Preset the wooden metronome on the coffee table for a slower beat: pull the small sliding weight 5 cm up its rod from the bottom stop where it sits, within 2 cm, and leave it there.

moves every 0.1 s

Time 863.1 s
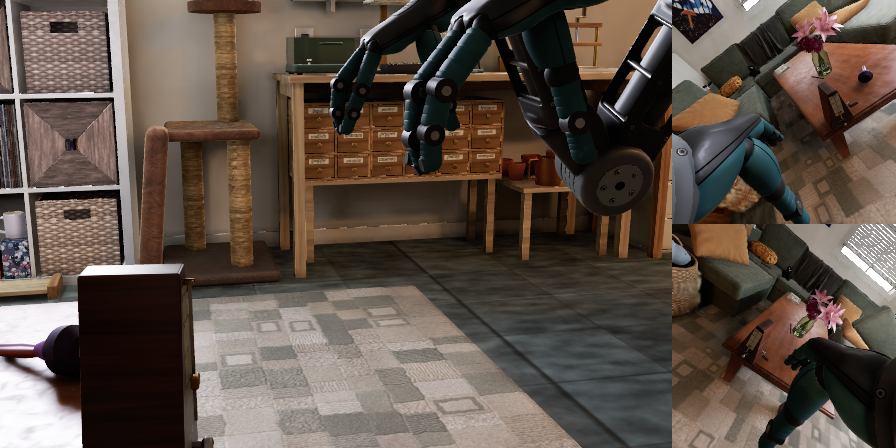C512 R513515452499600500402499479096t515488623i521606624m504606625r487607622e583535495 L525513376499600501598500521096t515512623i521394624m504394625r487393622e602535355

hold
Rm500498500
Ri498500500m500481499r500489501
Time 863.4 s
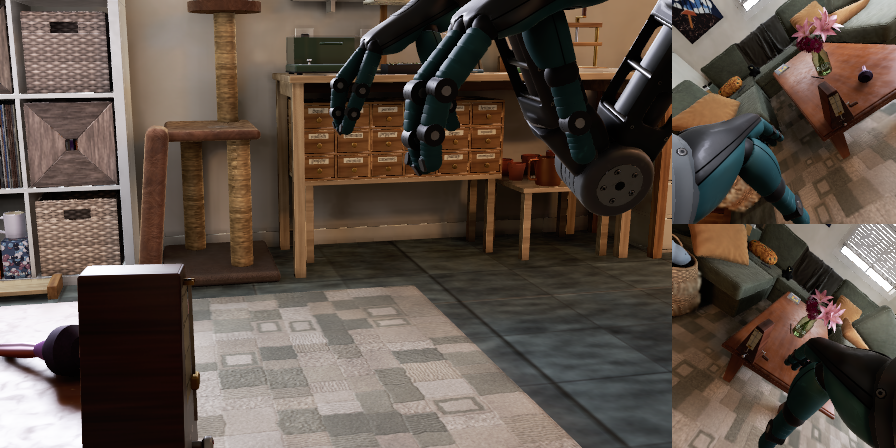C512 R513515452499600500402499479096t515488623i521606624m504605625r487607622e583535495 L525513376499600501598500521096t515512623i521394624m504394625r487393622e602535355

Ri496500500m500456485r500458494
Ri495500500m502444462r502436467
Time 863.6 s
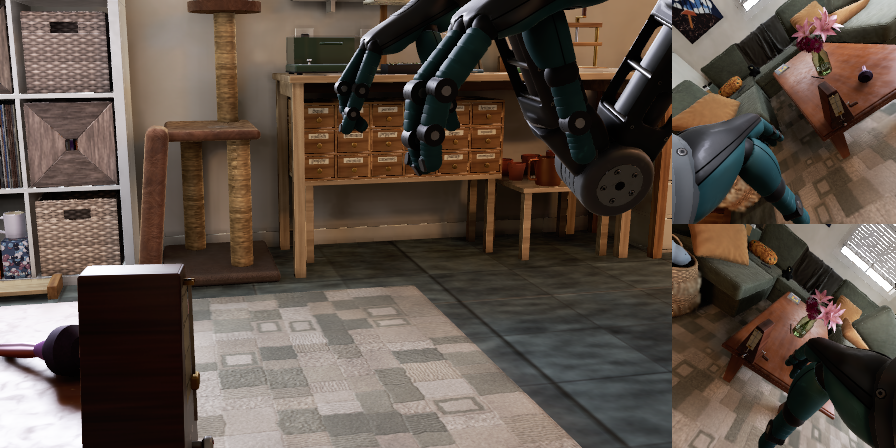C512 R513515452499600500402499479087t515488623i518605624m504574618r487579621e583535495 L525513376499600501598500521096t515512623i521394624m504394625r487393622e602535355

Rm502457456r503447447
Ri498500500m502481467r502475456
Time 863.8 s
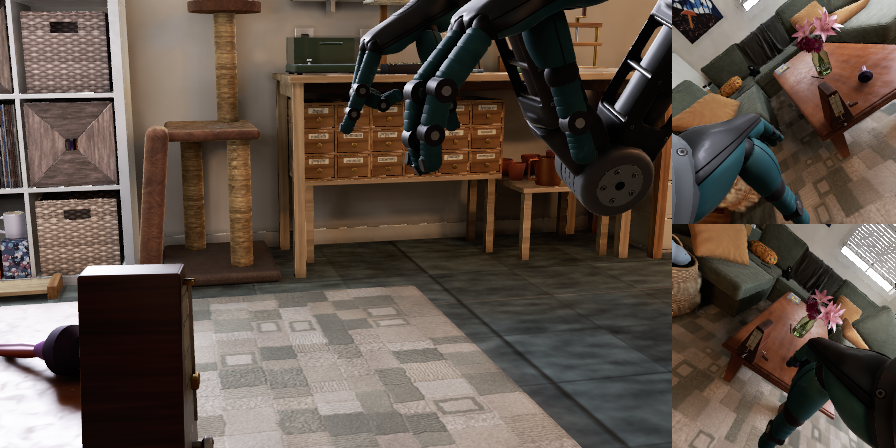C512 R513515452499600500402499479072t515488623i516604624m506546586r490540582e583535495 L525513376499600501598500521096t515512623i521394624m504394625r487393622e602535355

Rr501496477
Rm500499493r500499493
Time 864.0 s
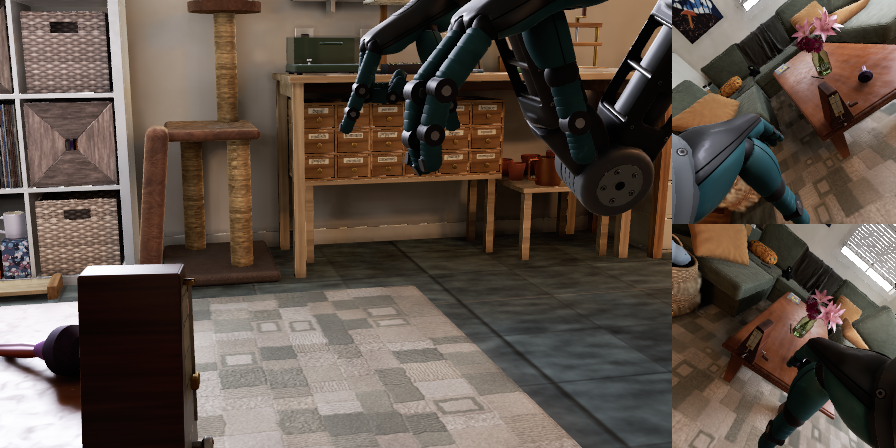C512 R513515452499600500402499479072t515488623i516605624m506544578r490540571e583535495 L525513376499600501598500521096t515512623i521394624m504394625r487393622e602535355

Rt500501500i499499500m500500496r500500495
R499503498499502501500t500512501i499489501r500501496
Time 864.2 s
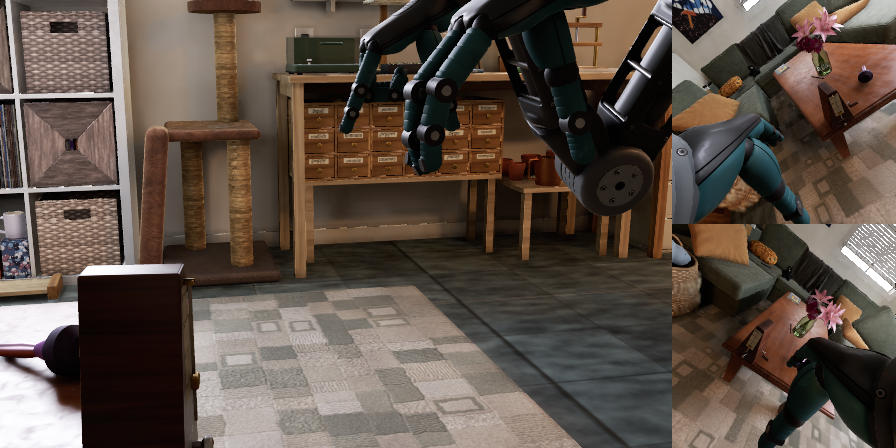C512 R513515452499600499402499480070t515489623i515604624m506544575r490539568e583535495 L525513376499600501598500521096t515512623i521394624m504394625r487393622e602535355

R497509495496506503500t500512501
R495516491494511504500t500515501i500485501
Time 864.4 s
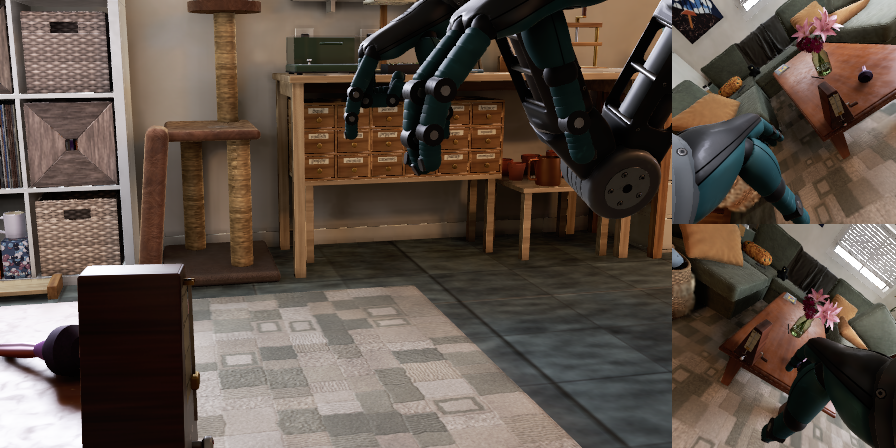C512 R512518451497600496401496485056t515499624i515595625m506544575r490540566e586536494 L525513376499600501598500521096t515512623i521394624m504394625r487393622e602535355

R493520488492515506500t500513500i500487500
R492522487491516507500t500513500i500487500
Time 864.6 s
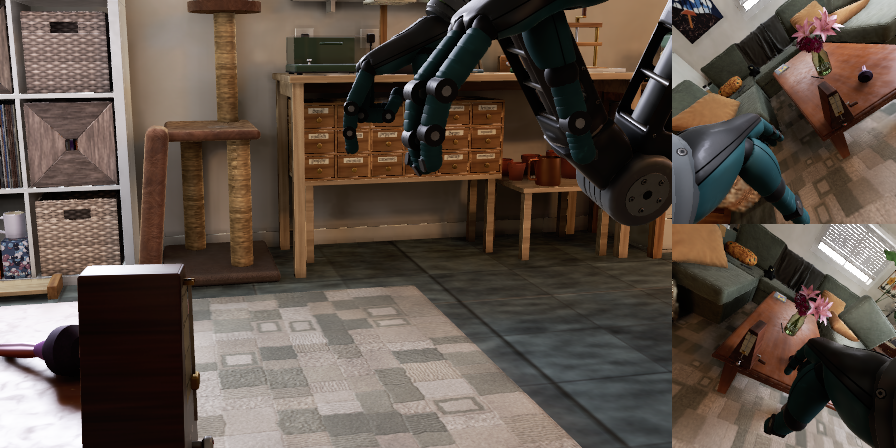C512 R510522448492599491400492497043t515506624i515586625m506544575r490540566e590538492 L525513376499600501598500521096t515512623i521394624m504394625r487393622e602535355

R491523486491516507500t500513500i500488500
R491523486491517507500t500507500i501495500m500500499
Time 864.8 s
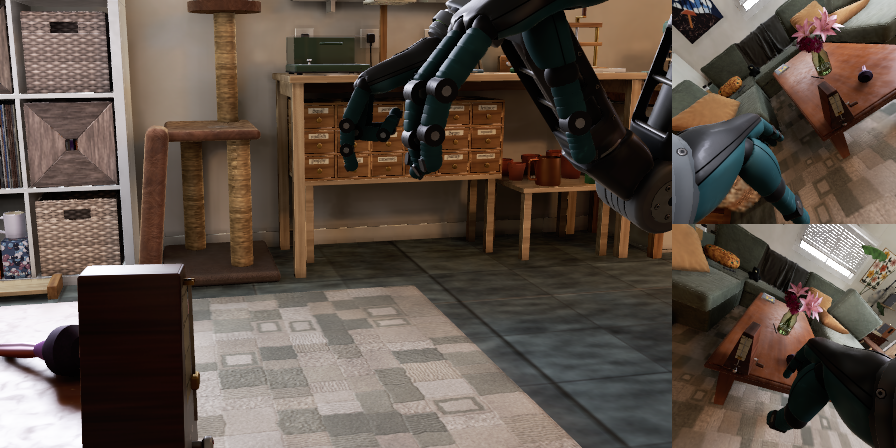C512 R508527445486598486401487509033t515514624i515579625m506544575r490540566e596540490 L525513376499600501598500521096t515512623i521394624m504394625r487393622e602535355

R491524486491517508500t501518498i502483498m500500497r500500498e524504496
R492524486490517508500t500502500i500498500m500499500r500499500e521502500
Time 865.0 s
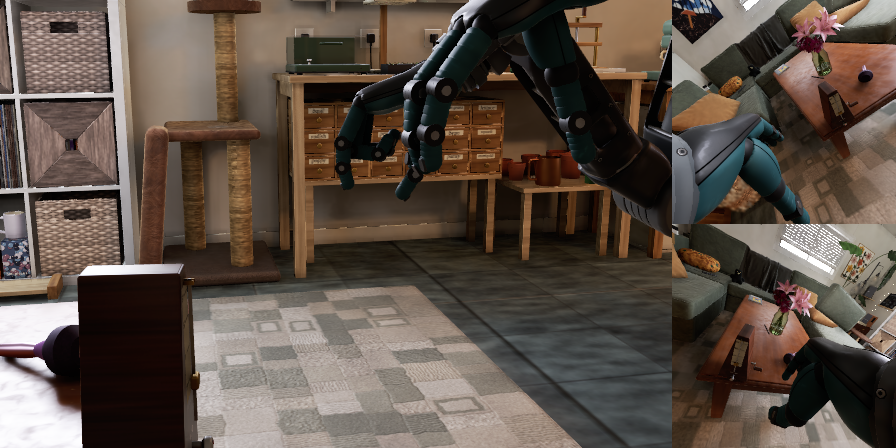C512 R506531442479596482404483522021t516522624i516572625m506544573r490540565e602541488 L525513376499600500598500521096t515512623i521394624m504394625r487393622e602535355

R492524487491517507500t500505499i500492499m500499500r500499500e517502498
R492523486491517507500t499494501i499506501r500500501e512502497
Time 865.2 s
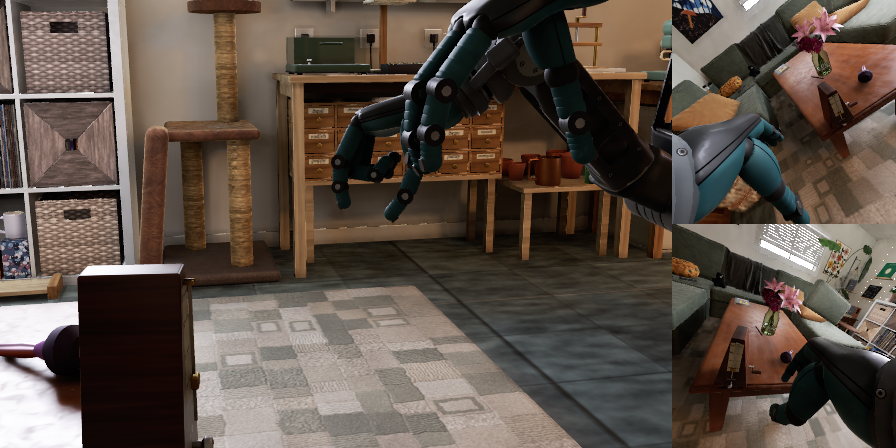C512 R504536439472594478408481534021t515521624i516571625m506543574r490540566e605542488 L525513376499600501598500521096t515512623i521394624m504394625r487393622e602535355

R491523485491516507500m500500501e509501496
R491523485490516507500e504501499
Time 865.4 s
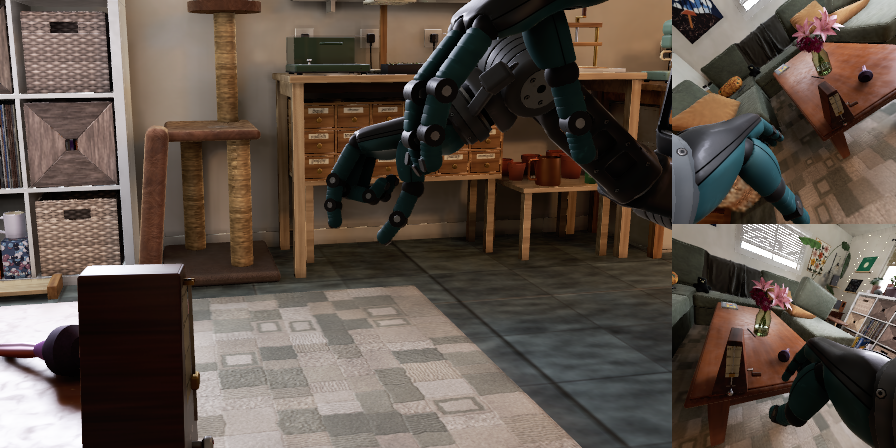C512 R502541436465590476414479546026t515518624i515575625m506543574r490540566e607542487 L525513376499600500598500521096t515512623i521394624m504394625r487393622e602535355

R491523486490517507500e497500500
R491524486491517507500e496501496
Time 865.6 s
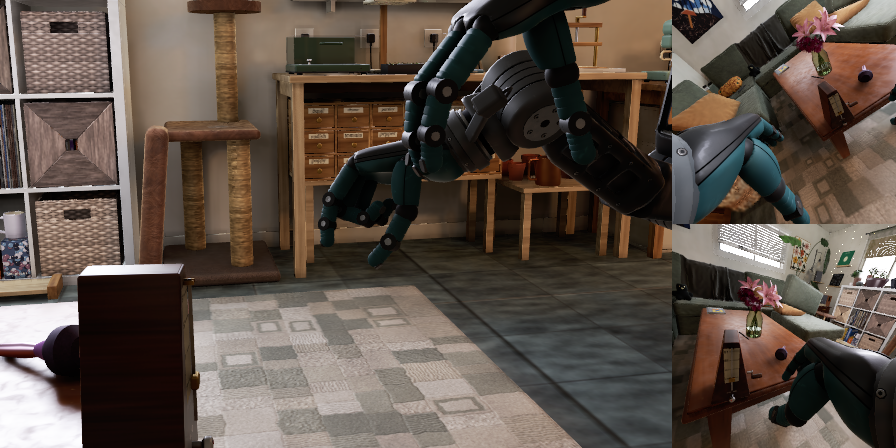C512 R500545433457587474421478558027t515518625i515576625m506543575r490540566e606542487 L525514376499600500598500521096t515512623i521394624m504394625r487393622e602535355

R490523486491517507500e493501492
R490523485490517507500e488500493
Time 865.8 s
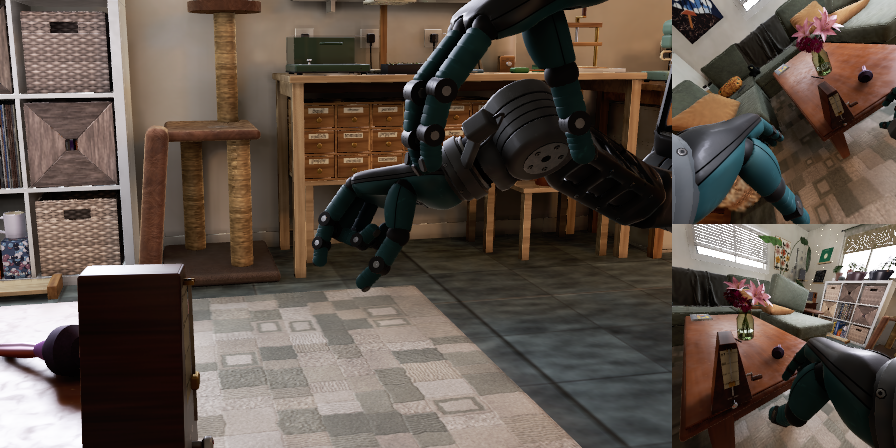C512 R498550430450583474430479568027t515518625i515576625m506543575r490540566e605542485 L525513376499600500598500521096t515512623i521394624m504394625r487393622e602535355

R489523486490517507500e483499494
R489523486491517507500e480498492
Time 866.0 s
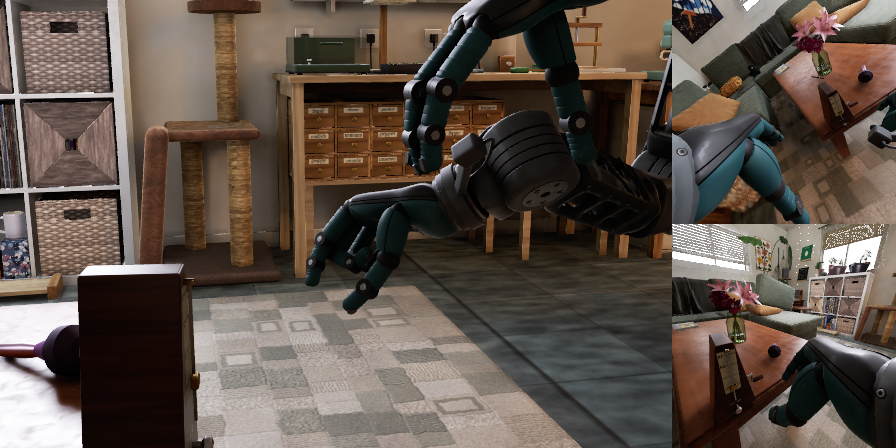C512 R495555427443578475440481577027t515518625i515576625m506543575r490540566e602542484 L525513376499600500598500521096t515512623i521394624m504394625r487393622e602535355

R489523486491517507500e477498490
R488522485491517507500e475497487
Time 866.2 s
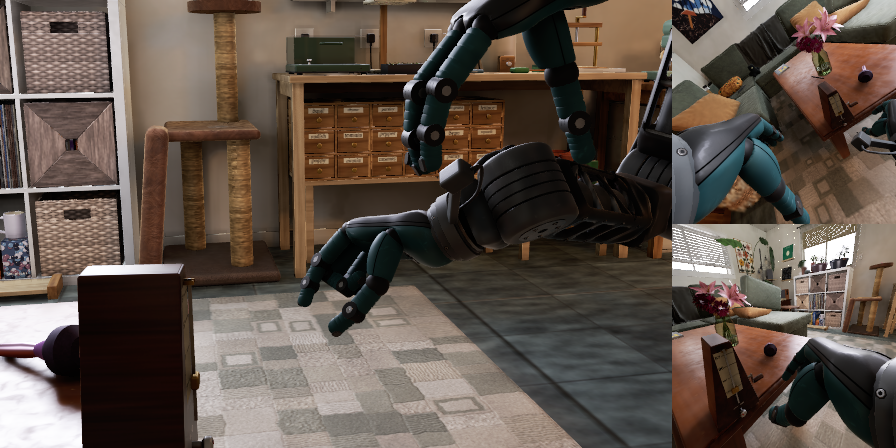C512 R492559424436574478450483585027t515518625i515576625m506543575r490540566e597541482 L525514376499600500598500521096t515512623i521394624m504394625r487393622e602535355

R487522486490517507500e473496484
R486521486490517507500e473495480
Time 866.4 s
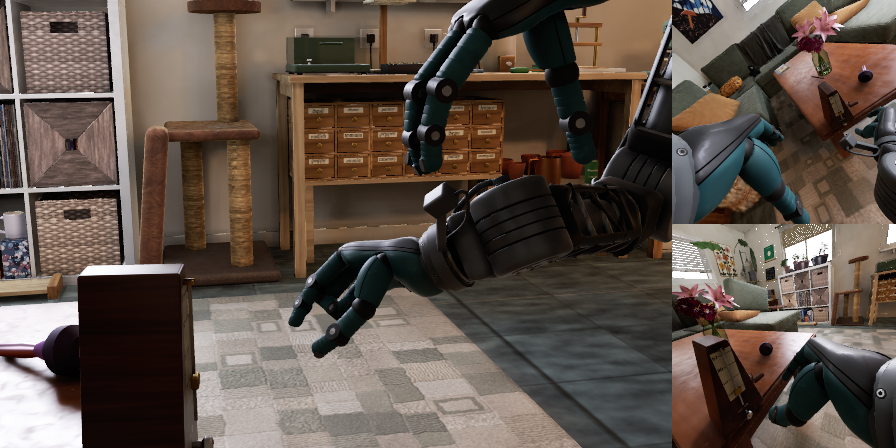C512 R489564421430569481462487591027t515518625i515576625m506543575r490540566e592541478 L525513376499600500598500521096t515512623i521394624m504394625r487393622e602535355

R485521487491517507500e478495473
R483518487491516507500
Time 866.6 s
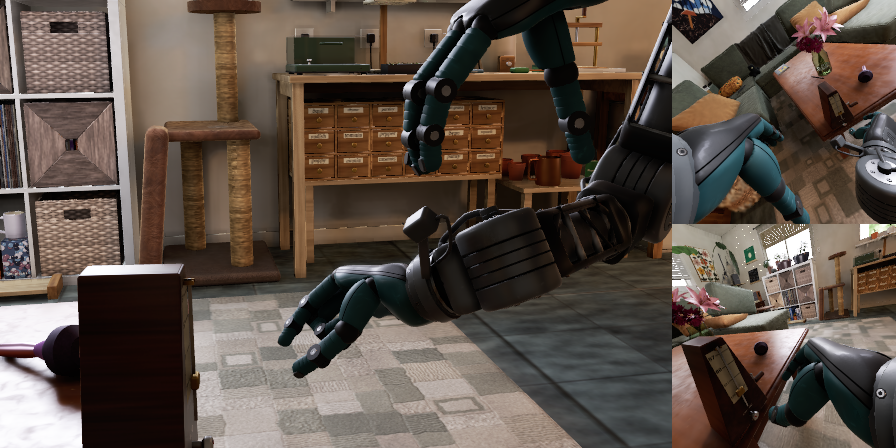C512 R486568419425564486474491596027t515518625i515576625m506543575r490540566e587540473 L525513376499600500598501521096t515512623i521394624m504394625r487393622e602535355

R483515488491515506500
R484511491492513505500
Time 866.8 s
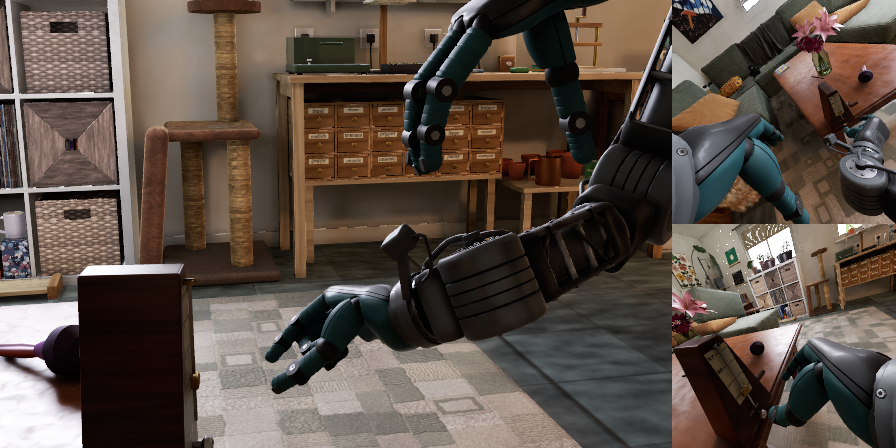C512 R482570416421560489484496599027t515518625i515576625m506543575r490540566e584539466 L525513376499600500598501521096t515512623i521394624m504394625r487393622e602535355

R486507495494510504500
R490503498497506502500
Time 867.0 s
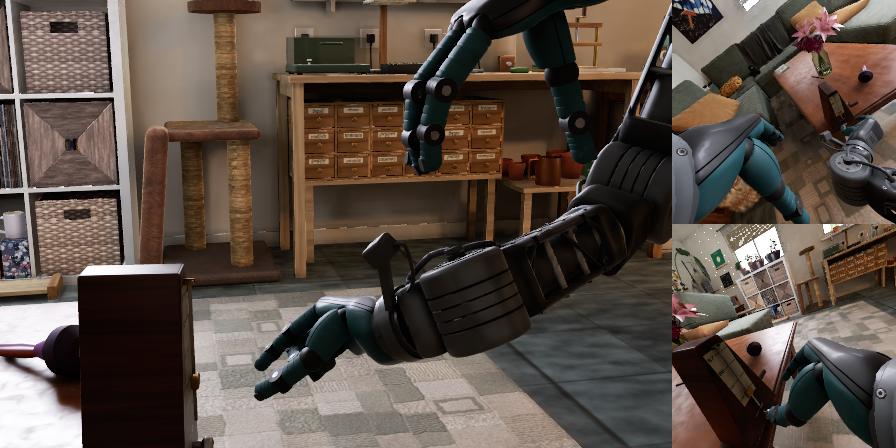C512 R479571416418557493491500600027t515518625i515576625m506543575r490540566e582537460 L525513376499600500598501521096t515512623i521394624m504394625r487393622e602535355

hold
hold
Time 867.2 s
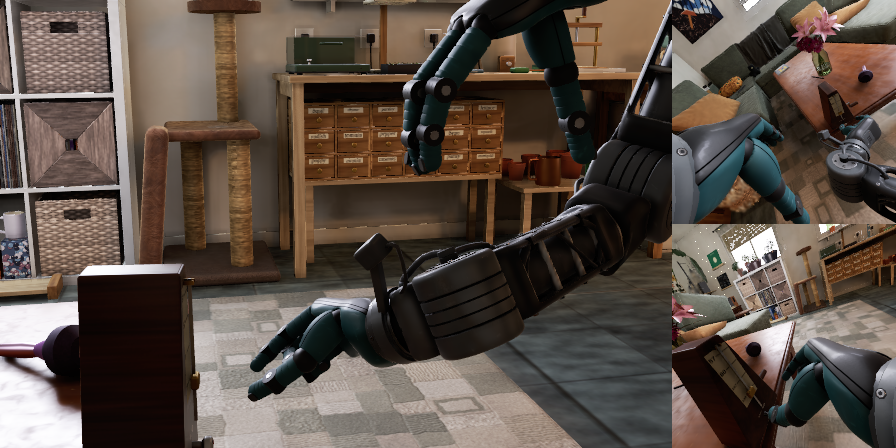C512 R479572415419558493492500600027t515518625i515576625m506543575r490540566e581536459 L525513376499600500598500521096t515512623i521394624m504394625r487393622e602535355

hold
R499500500t500503500i500499500
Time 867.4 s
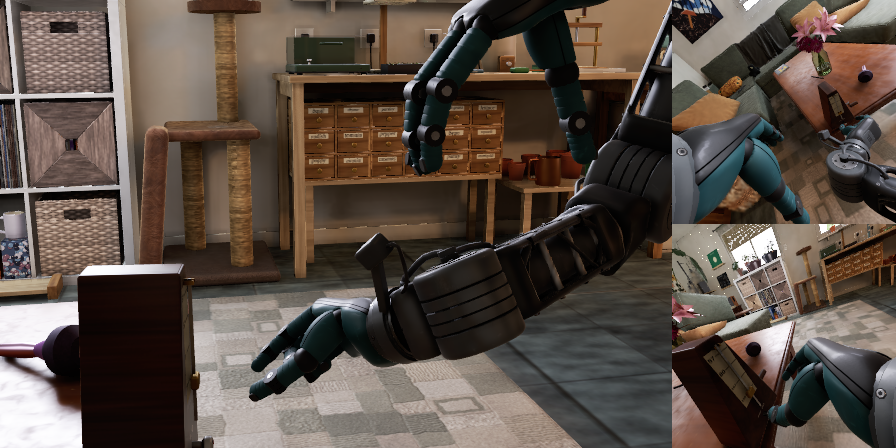C512 R479572416419558493492500600027t515518625i515576625m506543575r490540566e581536459 L525513376499600501598500521096t515512623i521394624m504394625r487393622e602535355

R491500498t500506500i500495500e488495499
R482500497t500506500e478490497
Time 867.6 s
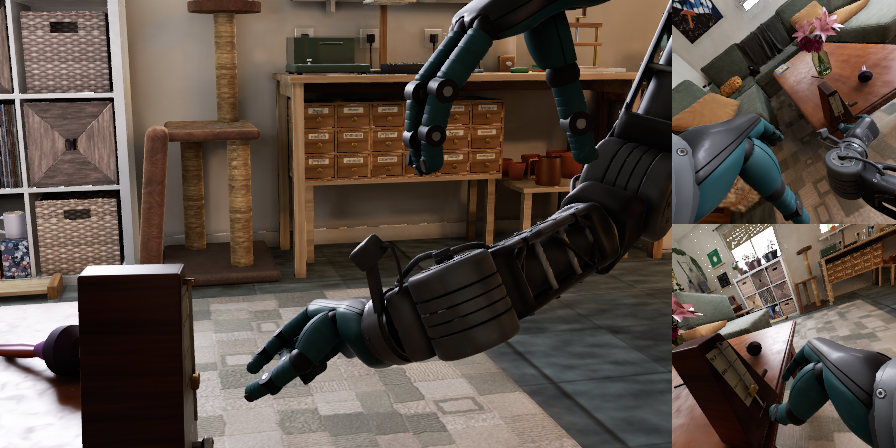C512 R478572415419558493491500600024t515520625i515575625m506543575r490540566e580536459 L526514376499600501598500521096t515512623i521394624m504394625r487393622e602535355

R476500497t500505500i500495500e476487494
R476500497t500504499i500496499m500500499e478487492
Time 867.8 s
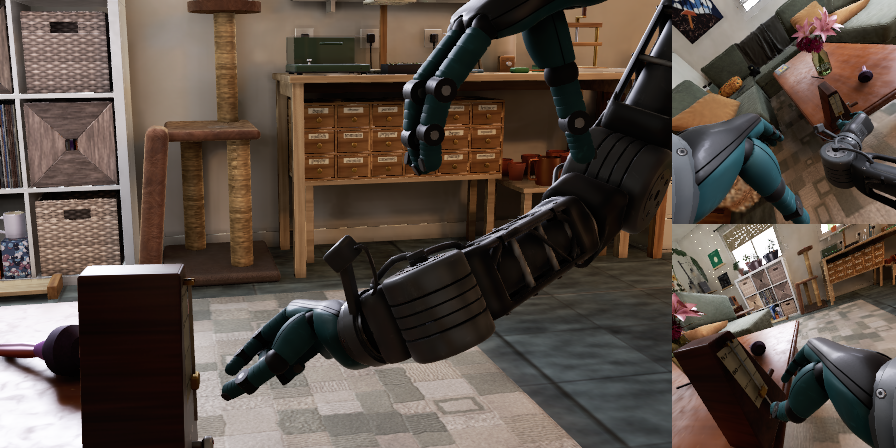C512 R472572414418558493492500600018t515524625i515571625m506543575r490540566e575533458 L525513376499600501598501521096t515512623i521394624m504394625r487393622e602535355

R481500497500500500500t501512497i501488497m500500498r500500498e481488493
R486500498t500504499i500496499m500500499r501500500e485491496
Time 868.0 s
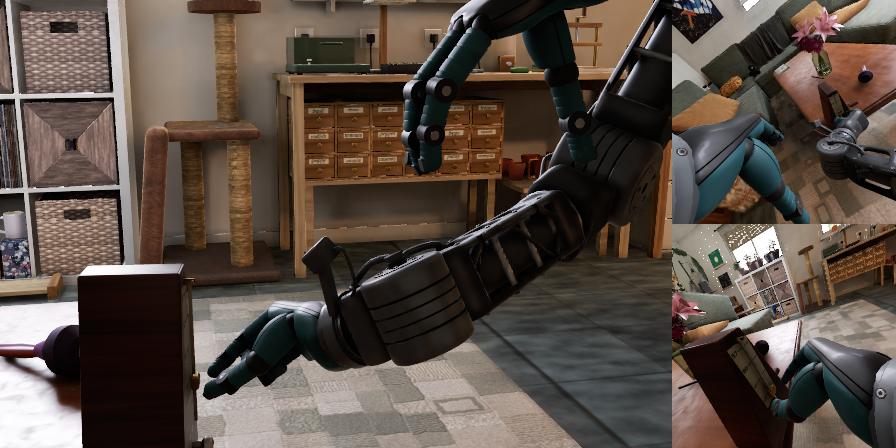C512 R468572414418557493492500600009t515530623i516565624m506543573r490540565e570530456 L525513376499600500598500521096t515512623i521394624m504394625r487393622e602535355

R490500499t501508498i501492498m500501498r500500498e490494497
R493500500t500494502i499505502m500501501r500500501
